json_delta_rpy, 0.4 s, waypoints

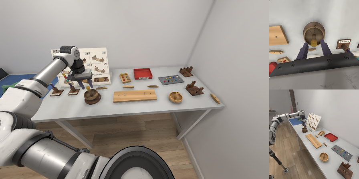R 681 340 120, 0 -1 -100, -27 96 -1, 42. Camera 252 4 519, 72 4 -69, 5 -100 0

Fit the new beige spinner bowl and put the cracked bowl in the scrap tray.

{"arm": {"position": {"x": 0.0, "y": 0.0, "z": -10.0}, "rotation": {"roll": 0.0, "pitch": 0.0, "yaw": 0.1}, "grip": 0.08}}
